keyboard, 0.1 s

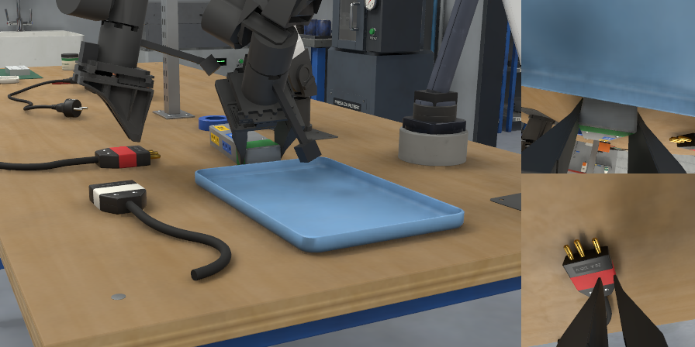R -176 195 1008, -19 98 -9, 40 -1 -92, 14. L 1 226 997, -16 78 61, -95 5 -31, 52. Camera 243, 0 24 97, 100 0 0

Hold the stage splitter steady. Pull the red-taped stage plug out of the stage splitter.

R> a4 r2 w4 z42 L> x10
